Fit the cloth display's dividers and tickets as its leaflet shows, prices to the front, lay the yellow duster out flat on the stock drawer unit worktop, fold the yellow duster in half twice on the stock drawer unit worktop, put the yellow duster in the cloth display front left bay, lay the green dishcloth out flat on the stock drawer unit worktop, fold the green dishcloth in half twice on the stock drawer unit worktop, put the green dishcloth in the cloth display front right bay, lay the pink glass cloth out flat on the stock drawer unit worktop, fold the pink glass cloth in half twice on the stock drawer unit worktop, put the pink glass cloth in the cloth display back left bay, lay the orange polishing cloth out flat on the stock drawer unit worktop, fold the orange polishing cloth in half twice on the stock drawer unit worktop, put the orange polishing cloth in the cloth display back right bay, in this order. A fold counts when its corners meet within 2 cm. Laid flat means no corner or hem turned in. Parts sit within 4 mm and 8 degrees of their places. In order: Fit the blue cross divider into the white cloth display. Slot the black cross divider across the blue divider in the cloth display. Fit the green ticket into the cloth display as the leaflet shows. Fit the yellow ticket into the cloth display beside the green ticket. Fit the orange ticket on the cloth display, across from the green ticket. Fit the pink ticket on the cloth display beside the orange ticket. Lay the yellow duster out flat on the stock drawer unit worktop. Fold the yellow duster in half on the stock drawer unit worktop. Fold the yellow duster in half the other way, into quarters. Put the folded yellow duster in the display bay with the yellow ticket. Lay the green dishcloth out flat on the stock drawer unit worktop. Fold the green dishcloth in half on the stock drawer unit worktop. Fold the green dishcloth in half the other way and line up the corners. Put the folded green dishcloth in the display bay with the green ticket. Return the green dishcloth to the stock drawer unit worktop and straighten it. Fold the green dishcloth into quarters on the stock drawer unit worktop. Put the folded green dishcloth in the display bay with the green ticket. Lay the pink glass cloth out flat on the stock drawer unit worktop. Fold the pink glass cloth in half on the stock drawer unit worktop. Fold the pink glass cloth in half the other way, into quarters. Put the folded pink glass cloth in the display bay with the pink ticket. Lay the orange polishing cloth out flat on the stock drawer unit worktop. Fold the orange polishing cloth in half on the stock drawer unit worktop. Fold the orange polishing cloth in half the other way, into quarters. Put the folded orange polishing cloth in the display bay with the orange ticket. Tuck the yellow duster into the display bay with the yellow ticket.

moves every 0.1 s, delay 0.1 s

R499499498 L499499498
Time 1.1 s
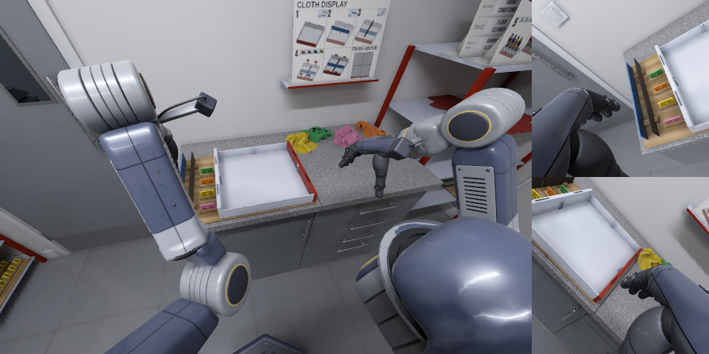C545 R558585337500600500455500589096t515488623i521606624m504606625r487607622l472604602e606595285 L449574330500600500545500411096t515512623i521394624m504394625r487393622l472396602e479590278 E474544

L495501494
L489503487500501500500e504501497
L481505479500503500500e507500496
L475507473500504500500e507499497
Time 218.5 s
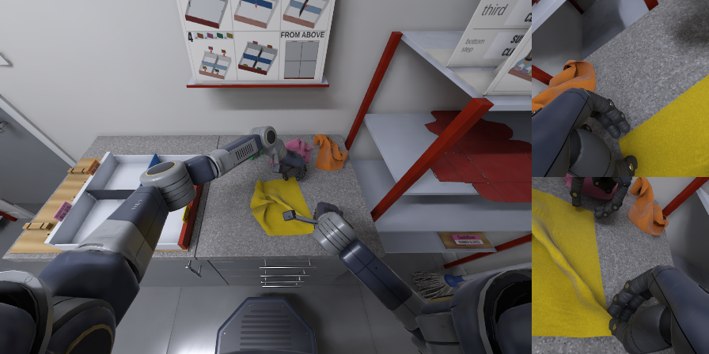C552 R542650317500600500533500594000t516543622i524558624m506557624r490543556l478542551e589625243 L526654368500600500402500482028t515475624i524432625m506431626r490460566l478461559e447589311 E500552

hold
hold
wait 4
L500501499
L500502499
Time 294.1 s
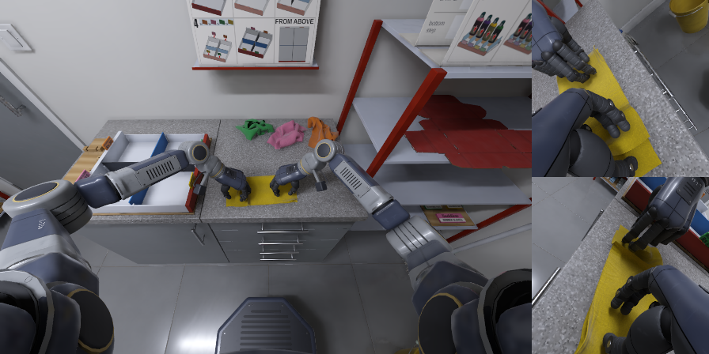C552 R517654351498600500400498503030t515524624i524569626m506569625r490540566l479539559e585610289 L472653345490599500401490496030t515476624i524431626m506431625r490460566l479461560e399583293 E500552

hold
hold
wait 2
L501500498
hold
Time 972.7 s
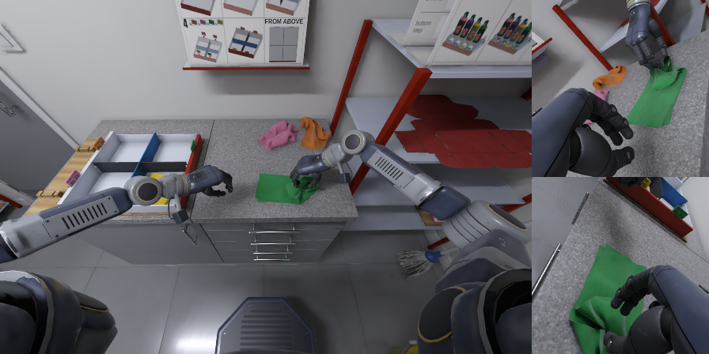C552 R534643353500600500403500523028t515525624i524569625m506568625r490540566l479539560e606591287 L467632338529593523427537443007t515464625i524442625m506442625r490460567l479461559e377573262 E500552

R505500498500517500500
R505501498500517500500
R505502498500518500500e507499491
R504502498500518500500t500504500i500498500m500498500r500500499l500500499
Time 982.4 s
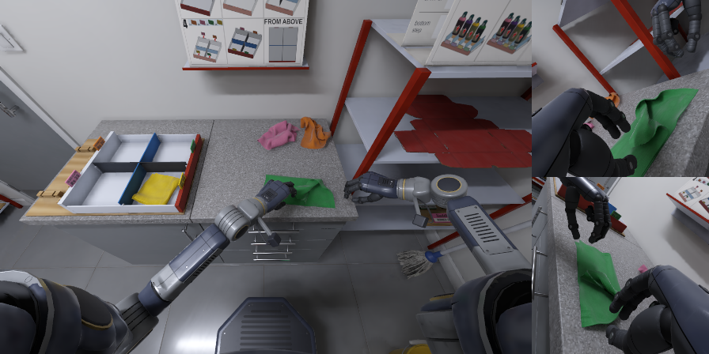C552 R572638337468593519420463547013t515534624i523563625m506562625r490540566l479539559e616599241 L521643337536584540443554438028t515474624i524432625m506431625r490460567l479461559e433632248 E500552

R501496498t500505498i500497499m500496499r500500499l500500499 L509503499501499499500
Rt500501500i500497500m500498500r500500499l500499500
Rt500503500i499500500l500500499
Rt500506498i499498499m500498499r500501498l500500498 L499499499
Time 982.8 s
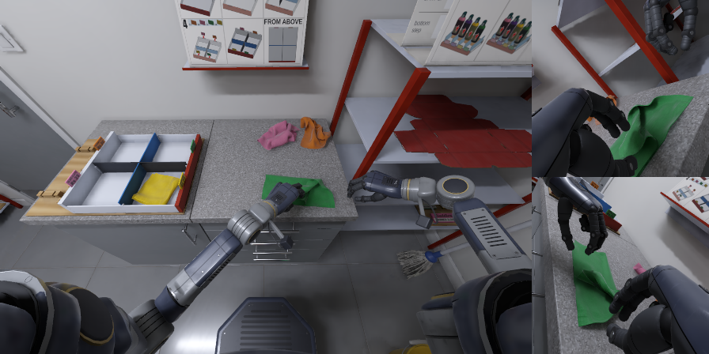C552 R573637337468593520421463548009t515536623i524561625m506560625r490540565l479539559e616599240 L525644337537583542445555438030t514475624i524431625m506430626r490460567l479461559e436633248 E500552

Rt500498500i500500501m500500501r500500501l500500501
Rt500496501m500501501l500500501
Ri501500501
hold
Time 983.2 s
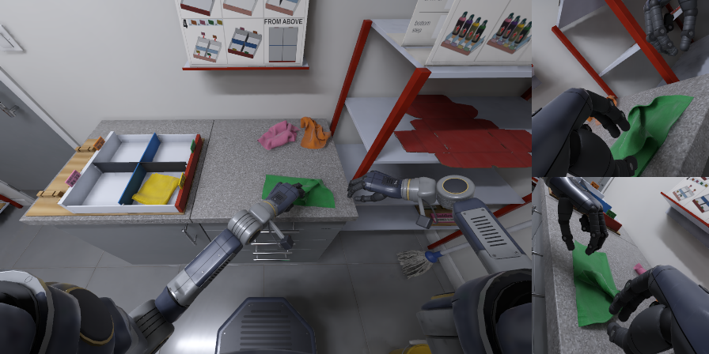C552 R573637337468593520421463548010t515535623i523561626m506560625r490540566l478539559e616599240 L525644337537583542445556438030t514475624i524431625m506430626r490460567l479461559e436633248 E500552

R498499499 L497499499
hold
hold
hold
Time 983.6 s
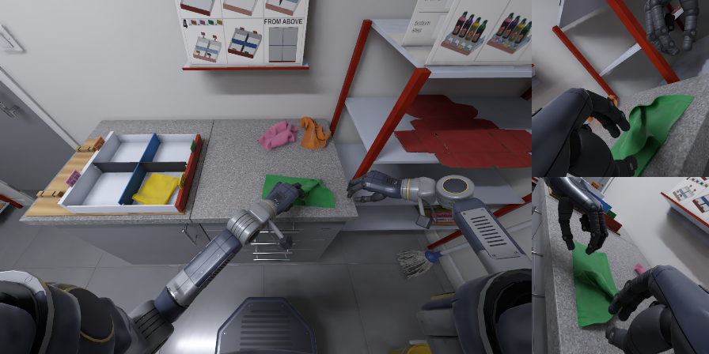C552 R573637337468593520421463548012t515533624i524560626m506560626r490540566l478539559e616599240 L524644337537583542445556438030t514475624i524431625m506430626r490460567l479461559e436633247 E500552

Le497500504
Le487497513
Le479493522
Le477490525
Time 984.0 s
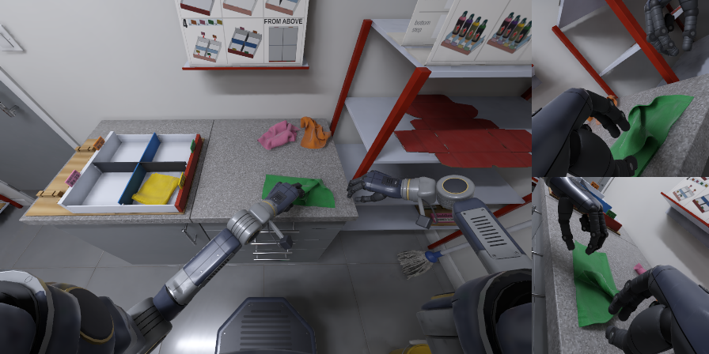C552 R573636337468593520421463548012t515533624i524560626m506560626r490540566l478539559e616599240 L524644337537583542445555438030t514475624i524431625m506430626r490460567l479461559e430631252 E500552

Le478489527
Le479487528
Le481485528
Le483483529
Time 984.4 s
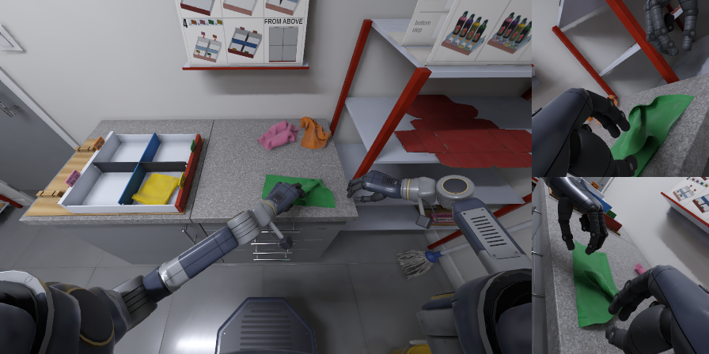C552 R573636337468593520421463548012t515533624i524560626m506560626r490540566l478539559e616599240 L524644337537583542445556438030t514475624i524431625m506430626r490460567l479461559e421626264 E500552

Le484481531
Le486479532
Le488476533
Le490474534
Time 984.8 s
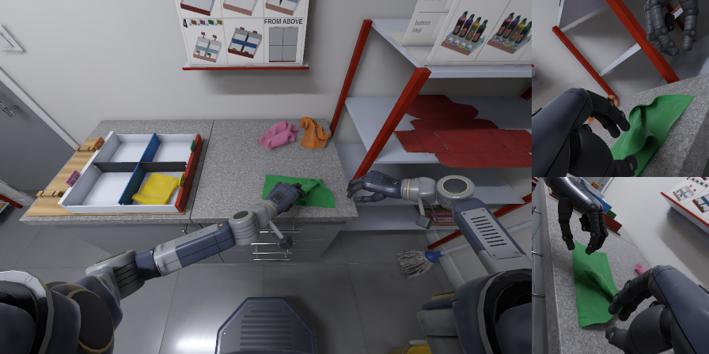C552 R573637337468593520421463548012t515533624i524560626m506560626r490540566l478539559e616599240 L524644337537583542445556438030t514475624i524431625m506430626r490460567l479461559e415617277 E500552

L500500499e494475530
L501501499502499498500e500490512
L503502499504498496500
L505505499506498495500
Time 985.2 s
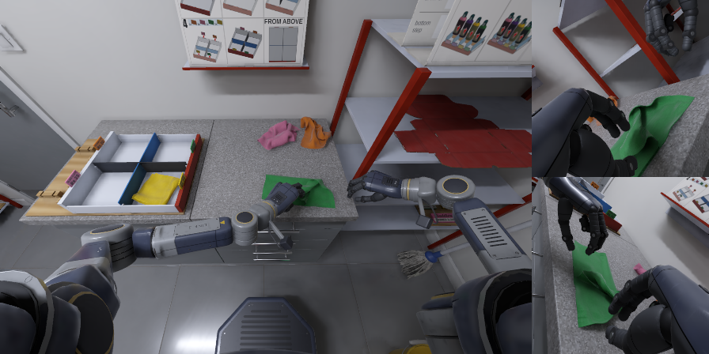C552 R573637337468593520421463548012t515533624i524560626m506560626r490540566l478539559e616599240 L525645337538582544446558439030t514475624i524431625m506430626r490460567l479461559e414613282 E500552

L506506499508498494500
L506507500508497493500
L506507500508497493500
L505506499507497494500
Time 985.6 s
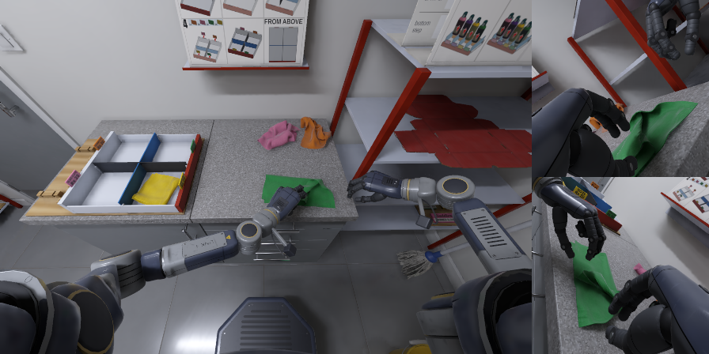C552 R573637337468593520421463548012t515533624i524560626m506560626r490540566l478539559e616599240 L528647338543572554454569444030t514475624i524431625m506430626r490460567l479461559e421625266 E500552

L504504499505498496500
L504503502
L504503504
L504502506
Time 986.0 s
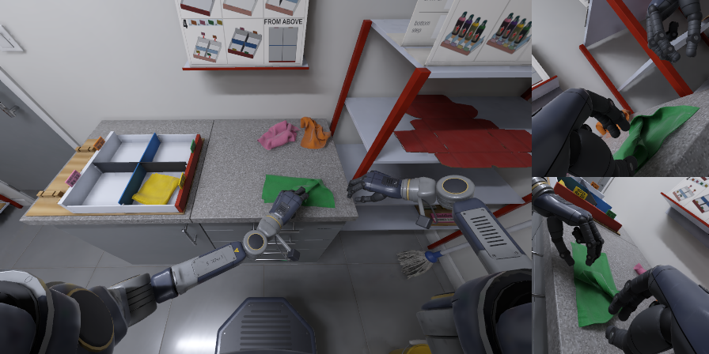C552 R573637337468593520421463548012t515533624i524560626m506560626r490540566l478539559e616599240 L531649339545567559459574447030t514475624i524431625m506430626r490460567l479461559e426628262 E500552

L505502506
L505501506
L504499507
L504499508
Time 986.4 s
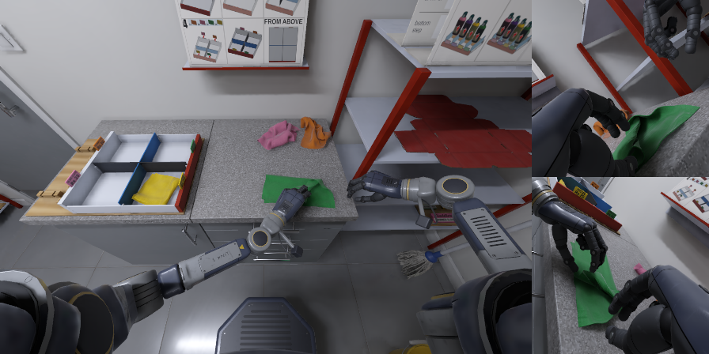C552 R573637337468593520421463548012t515533624i524560626m506560626r490540566l478539559e616599240 L533650342545567559459574447030t514475624i524431625m506430626r490460567l479461559e429628265 E500552

L504499508
L502497508500501500500
L500496508500502500500
L499497508500502499500
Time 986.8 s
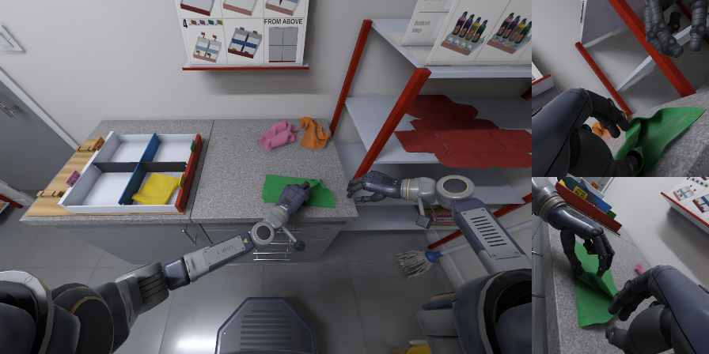C552 R573637337468593520421463548012t515533624i524560626m506560626r490540566l478539559e616599240 L535650346545567558458574447030t514475624i524431625m506430626r490460567l479461559e430627269 E500552

L498497509500502499500
L497496508500504500500
L496495508501504500500
L495495508501504500500
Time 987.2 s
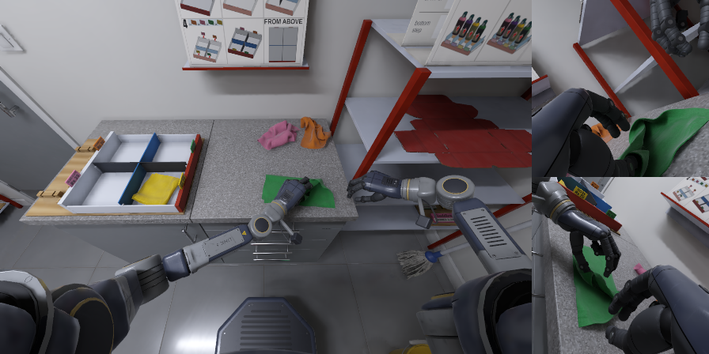C552 R573637337468593520421463548012t515533624i524560626m506560626r490540566l478539559e616599240 L534648350548567556456574449030t514475624i524431625m506430626r490460567l479461559e428625272 E500552

L495496507500504500500
L496497504500503500500
hold
hold
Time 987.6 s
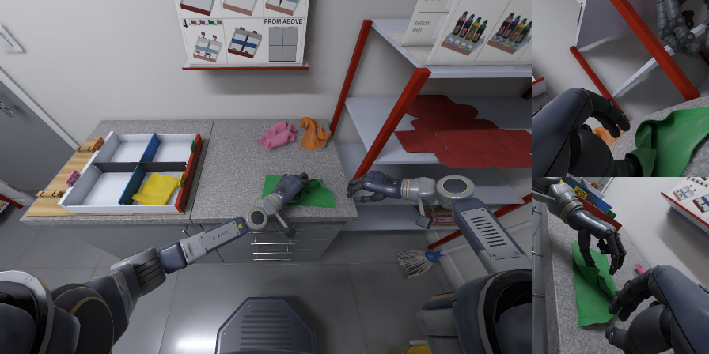C552 R573637337468593520421463548012t515533624i524560626m506560626r490540566l478539559e616599240 L533647353551567554454574452030t514475624i524431625m506430626r490460567l479461559e427623275 E500552

hold
hold
L499501499t501496500i500504500m500504500
L498503498t501495499i499502500m500502499r500500499
L497503497t500496500i500503500m500503500
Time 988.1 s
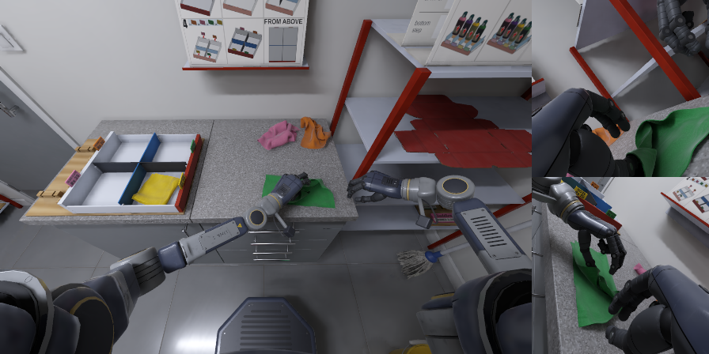C552 R573637337468593520421463548012t515533624i524560626m506560626r490540566l478539559e616599240 L533648353551567554454574452026t515474624i524433625m506432626r490460567l479461559e427624274 E500552

L497502497t500496500i500505500m500505500
L498502497
L497502497t500496500i500505500m500505500
L497502497t500496500i500505500m500505500
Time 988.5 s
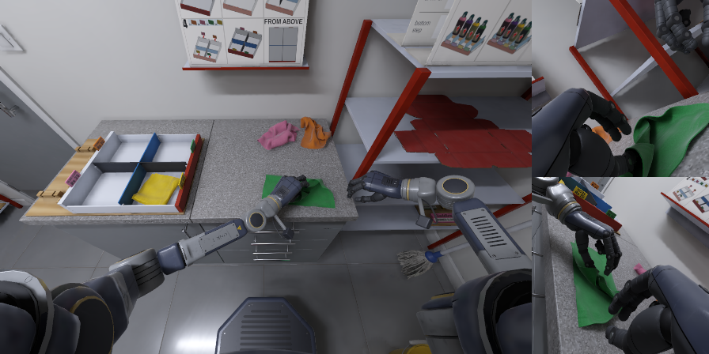C552 R573637337468593520421463548012t515533624i524560626m506560626r490540566l478539559e616599240 L532649352551567554453574452017t515469624i524438625m506437625r490460566l479461559e426624274 E500552

L498501498t500496500i500505500m500505500
Lt500496500i500506500m500505500
Lt500496500i500506500m500505500
Lt500496500i500506500m500505500
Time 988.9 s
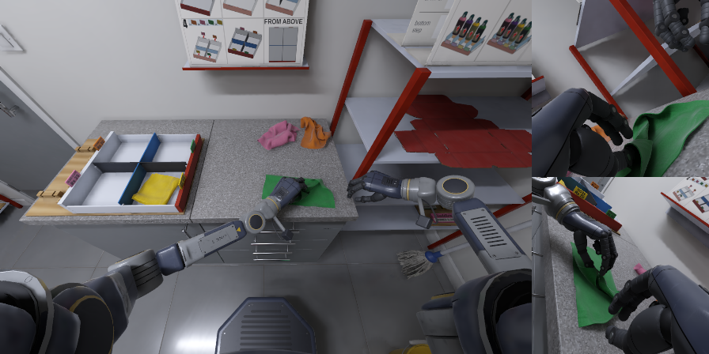C552 R573637337468593520421463548012t515533624i524560626m506560626r490540566l478539559e616599240 L532650351551567554454574452006t515464624i524444626m506443626r490460566l479461559e426624274 E500552

Lt500496500i500506500m500506500
Lt500496500i500506499m500506500
Lt500495500i499506499m500506500
Lt500493500
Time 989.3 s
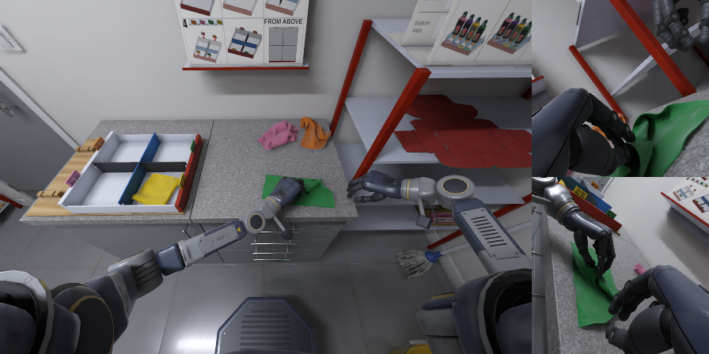C552 R573637337468593520421463548012t515533624i524560626m506560626r490540566l478539559e616599240 L532650351551567554454574452000t515463625i525449626m507448626r490460566l479461559e426624274 E500552

Lt500493498m499504498
Lt501488496i498505498m499505497r500499498l500500499
Lt501484494i497508497m499507496r500500497l500500497
Li497508497r500500497l501500497
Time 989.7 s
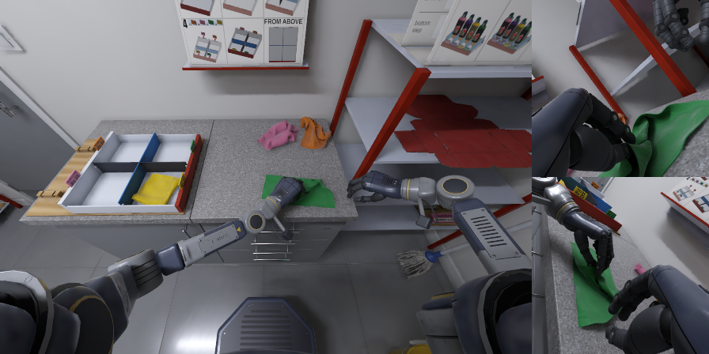C552 R573637337468593520421463548012t515533624i524560626m506560626r490540566l478539559e616599240 L532650351551567554454574452000t515459625i524451625m506453625r490460565l479461559e426624274 E500552

Lr500500497
Lr500500497l501499498
L499497498498500502500r500500497l500500498e501502498
L502493497497501503500r500500497l500500498e501500501
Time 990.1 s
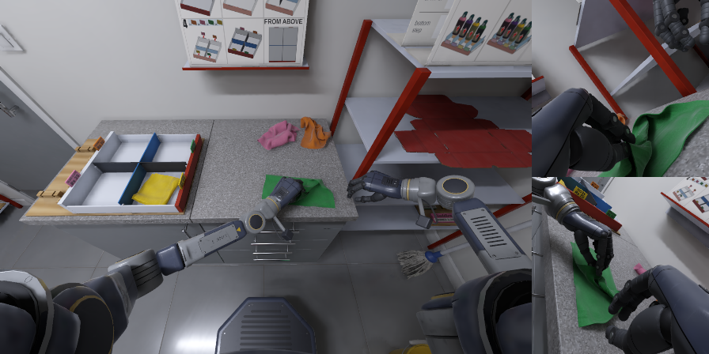C552 R573637337468593520421463548012t515533624i524560626m506560626r490540566l478539559e616599240 L532650351551568554453574451000t514459625i524451625m506454625r490460561l479460555e426624274 E500552

L505489496496502504500r500499497l500500498e493485523
L506487496495502505500l500499498e487469544
L506490495493502506500r500499498l500499498
L507491494493502507500
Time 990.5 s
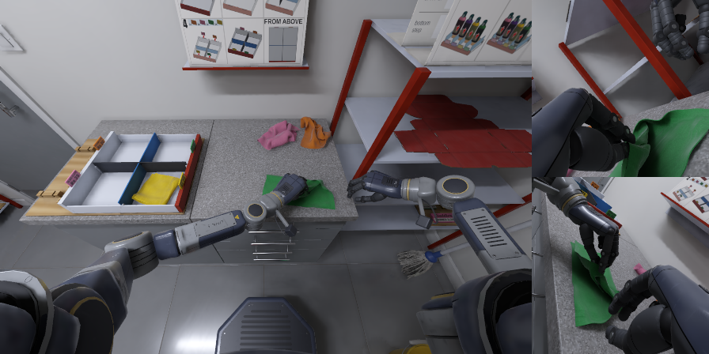C552 R573636337468593520421463548012t515533624i524560626m506560626r490540566l478539559e616599240 L534645350547574548447567448000t514459625i524451625m506455625r490459558l479460553e423618283 E500552

L508492493493502507500r499499499l500499499
L509493491494503507500l500499499
L507494492495502505500r499499499
L504495495496501504500r500499499
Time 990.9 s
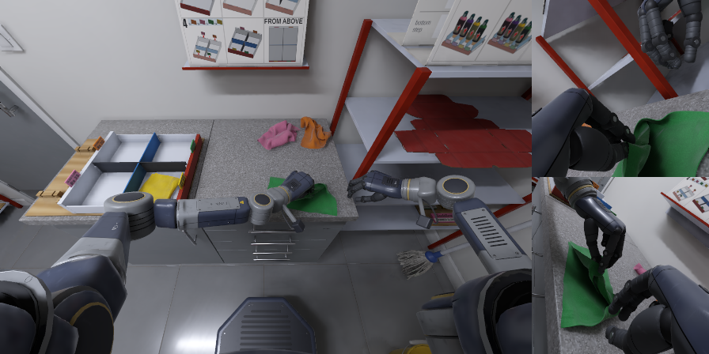C552 R573636337468593520421463548012t515533624i524560626m506560626r490540566l478539559e616599240 L538643346540583538439555444000t514459625i524451625m506455625r490458556l478458551e424599302 E500552

L501497497r500499499
hold
hold
hold
L499498500499503501500
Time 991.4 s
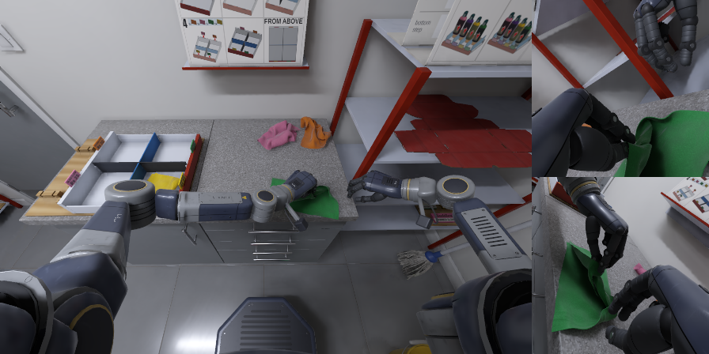C552 R573636337468593520421463548012t515533624i524560626m506560626r490540566l478539559e616599240 L538642346539585536437553443000t514459625i524451625m506455625r490457556l478458551e425596304 E500552

L499496502498506502500
L497494504497508504500
L496493504497510505500
L496492504496511505500
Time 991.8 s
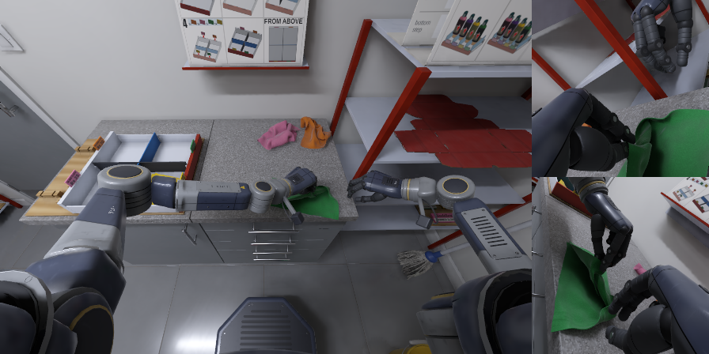C552 R573636337468593520421463548012t515533624i524560626m506560626r490540566l478539559e616599240 L538640347538588529430548448000t514459625i524451625m506455625r490457556l478458551e425588308 E500552

L497492504496511505500
L497492504497511505500
L498492503497512506500
L498492504498512506500
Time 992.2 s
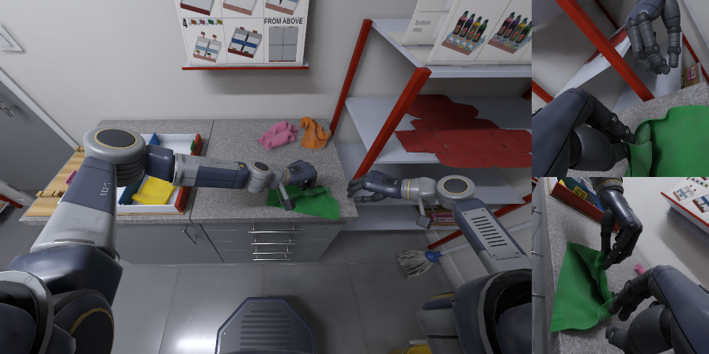C552 R573636336468593520421463548012t515533624i524560626m506560626r490540566l478539559e616599240 L537637349534592517417538460000t514458625i524451625m506455625r490457556l478458551e430563315 E500552

L498492504498511505500
L498493503498511505500
L498493503498511505500
L498495502498509504500
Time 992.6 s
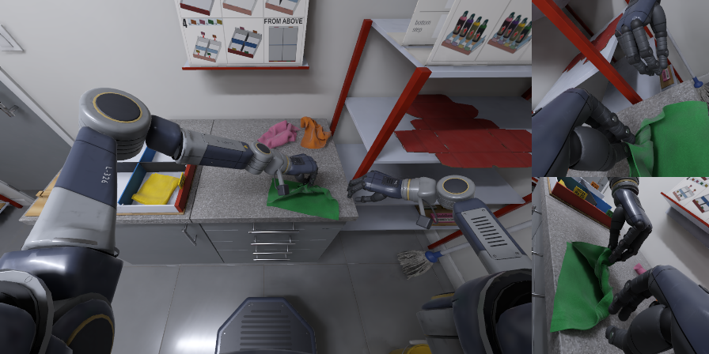C552 R573636336468593520421463548012t515533624i524560626m506560626r490540566l478539559e616599240 L536635350529595509408530474000t514458625i524451625m506455625r490457556l478458551e439549316 E500552

L498496501499506503500
L498498500500503502500
hold
L499500499
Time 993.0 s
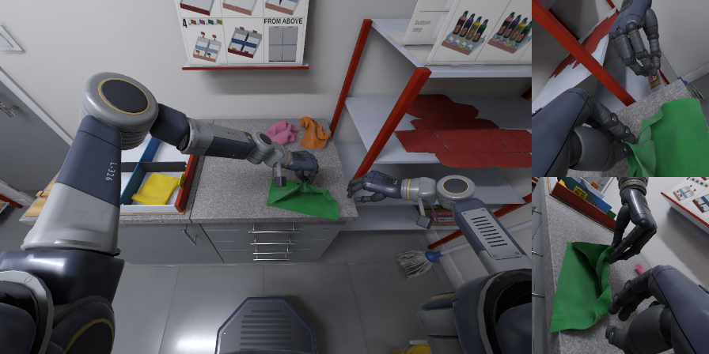C552 R573636336468593520421463548012t515533624i524560626m506560626r490540566l478539559e616599240 L536634351526596506406527479000t514458625i524451625m506455625r490457556l478458551e442546316 E500552

hold
hold
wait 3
L501501496500502500500
L504504494500504501500
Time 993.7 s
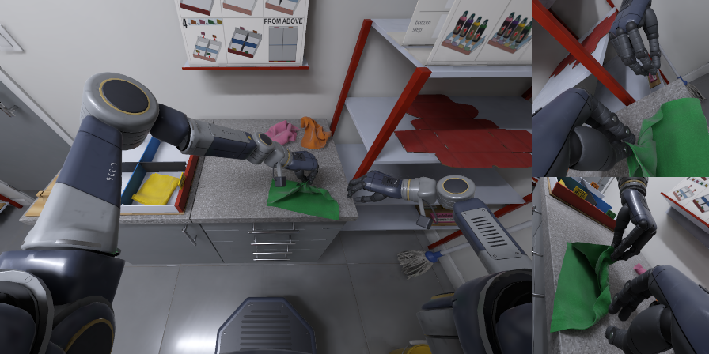C552 R573636336468593520421463548012t515533624i524560626m506560626r490540566l478539559e616599240 L536634351526596506406527480000t514458625i524451625m506455625r490457556l478458551e442546316 E500552

L506507491500506501500
L508508489500508501500
L508508489500509502500
L508509488500509502500
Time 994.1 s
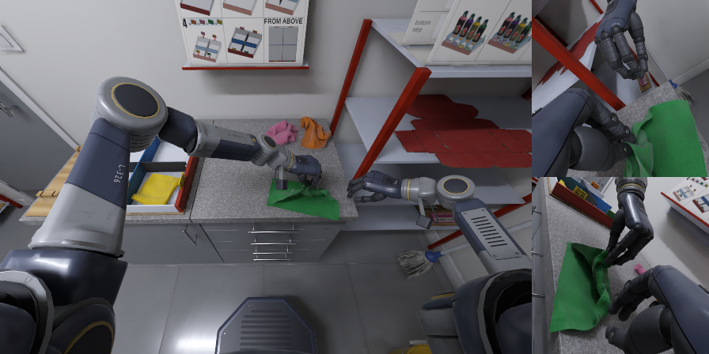C552 R573636336468593520421463548012t515533624i524560626m506560626r490540566l478539559e616599240 L539637347525597503404525489000t514458625i524451625m506455625r490457556l478458551e447549317 E500552

L507510488500509502500
L506510488500509502500
L506510488500509503500e511512501
L505511488500510503500e510515501
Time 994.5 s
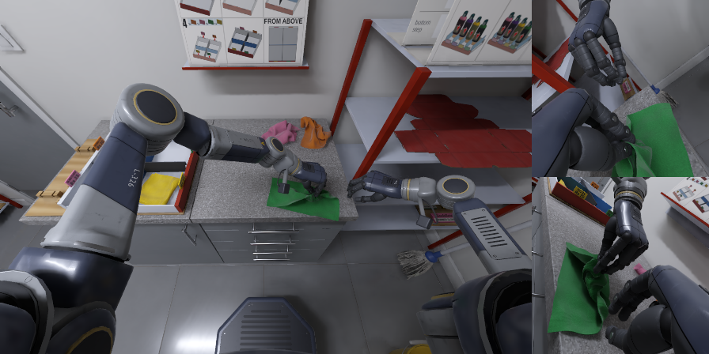C552 R573636336468593520421463548012t515533624i524560626m506560626r490540566l478539559e616599240 L543642342522598500402522503000t514458625i524451625m506455625r490457556l478458551e452552317 E500552

L505511489500510503500e511515500
L505511489501510503500e511515500
L505511489501510503500e511516500
Re500503502 L503512489501511503500e511517499
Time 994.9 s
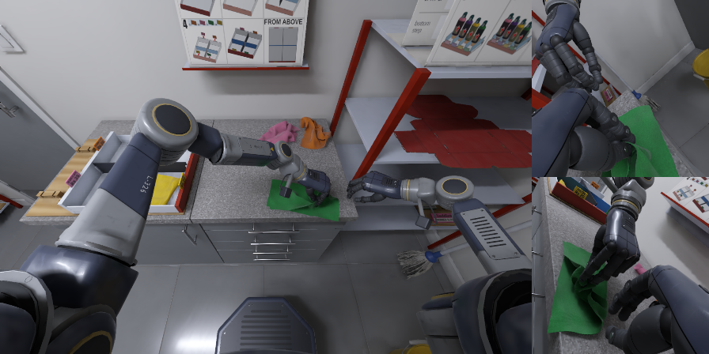C552 R573637336468593520421463548012t515533624i524560626m506560626r490540566l478539559e616599240 L545648338517598497403518516000t514458625i524451625m506455625r490457556l478458551e455558317 E500552

L501510491500509502500
L501505494500506501500
L500503496500503501500
hold
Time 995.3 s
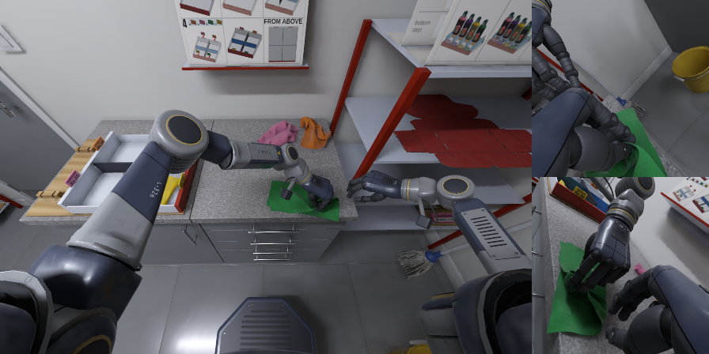C552 R573636336468593520421463548012t515533624i524560626m506560626r490540566l478539559e616599240 L546651335513599496405514529000t514458625i524451625m506455625r490457556l478458551e459562317 E500552

hold
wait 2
L500500499t502488495i498507497m500503498r500500501
L502500498t502493497i499503498m500499499r500500503l501502502
L503500497t501506499i501489501m500488500r500502508l500501504
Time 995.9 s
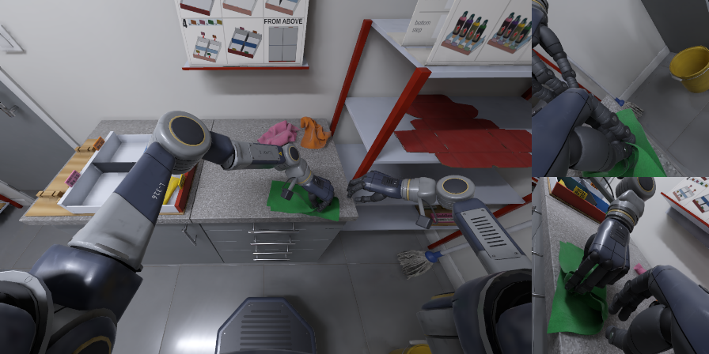C552 R573637336468593520421463548012t515533624i524560626m506560626r490540566l478539559e616599240 L547652334513599496405514530000t514458624i524451625m506454624r490458557l478459551e460562316 E500552

L503500498t501502500i499495500m500492501r500501506l500502505
L502500498t500512501i500487500m500484502r500501503
L502498498t500512501i499489500m500487501r500500502l500500502
L501492498500499499500i500491500m500491500r500500502l501500502
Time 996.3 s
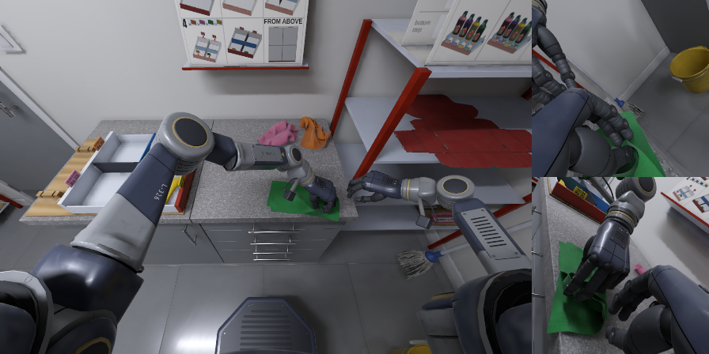C552 R573637336468593520421463548012t515533624i524560626m506560626r490540566l478539559e616599240 L548652334513599495405514529014t515467625i524438625m506438625r490459563l478461556e461563316 E500552

L499485499500496499500t500502500i500499500m500499500r500500502
L495480499500492498500t500501500i500501500m501500500r500500502l500500502
L491479500500489497500t500499500m500501500l500500502
L487482500500487496500r500501501
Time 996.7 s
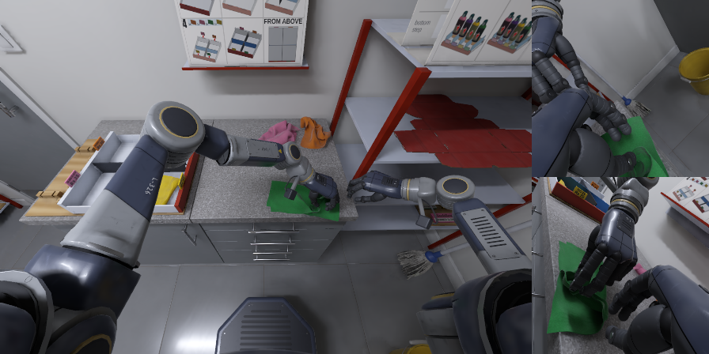C552 R573637336468593520421463548012t515533624i524560626m506560626r490540566l478539559e616599240 L547644334516599497403516519020t515471625i524436625m507436625r490459566l478461559e455556317 E500552

L485485501500485496500t500498500
L484487501500485496500t500494498i499503499m500502499r500500499l500500499
L483488501500485496500t500499500i500501500m501500500r501500500l501500500
L480491500500485496500t500496499i500502500m500502500r500500499
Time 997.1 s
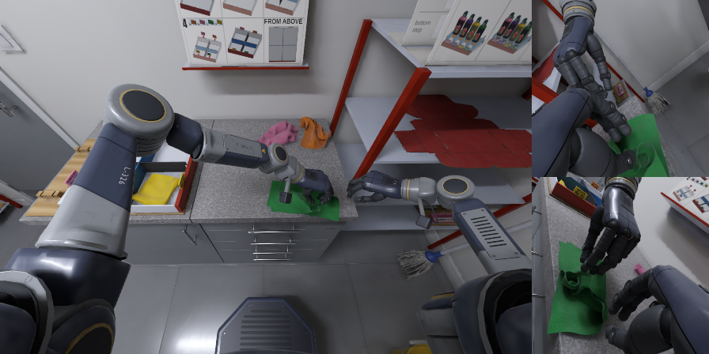C552 R573636336468593520421463548012t515533624i524560626m506560626r490540566l478539559e616599240 L540639335522597502403522497015t515467624i523438625m506437625r490460565l479461559e444550317 E500552

L476494500500485495500t500500501i500502501m500502501r500500501l500500501
L473498500501485495500t500498500i500501500m500502500r499500500l499500500
L471500500501485496500i500502500m500502500
L472500500501485496500t500497499i500503499m500502499
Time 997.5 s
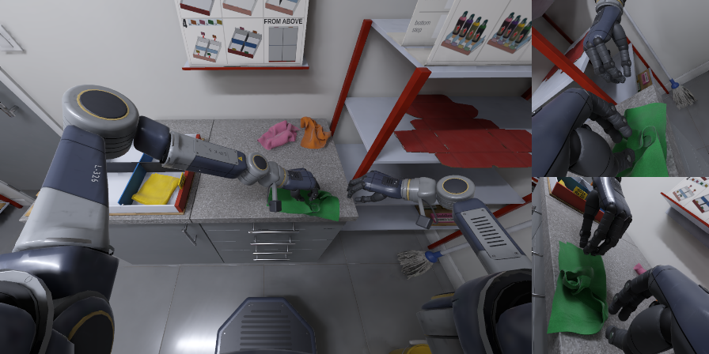C552 R573636336468593520421463548012t515533624i524560626m506560626r490540566l478539559e616599240 L530637336528596508408529475012t515466624i524439625m506439625r490460566l478461559e429551315 E500552

L472500500502485496500t500499500i500502500m500502500l501500500
L471499500502486496500t500497499i500501499m500502499
L471500499501486496500t500500501i500501500m500502500
L470502499501486496500t500498500
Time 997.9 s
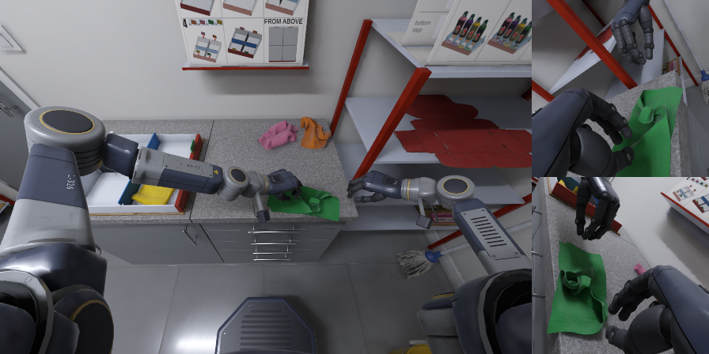C552 R573636336468593520421463548012t515533624i524560626m506560626r490540566l478539559e616599240 L517637336531594517418535455007t515464624i524442625m506441625r490460566l479461560e413559309 E500552

L470504499502487497500t500500501i500501501m500501501
L469506499502488498500t500497499i500501500m500501500e473520480
L470508498501489498500t500500501i500501500m500501500e477518480
L477507498501492499500t499500500e480515482
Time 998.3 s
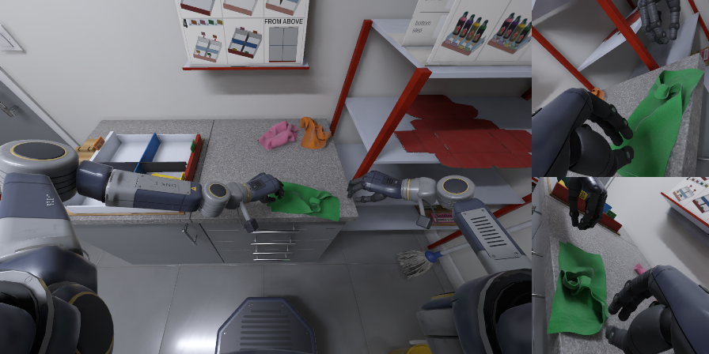C552 R573636337468593520421463548012t515533624i524560626m506560626r490540566l478539559e616599240 L505639336531592525429540442005t515462624i524443625m506443625r490460566l479461559e400568300 E500552

L484505498501494499500t500501500e488511487
L492502499e494505494
Re503498501 Le499502499
hold
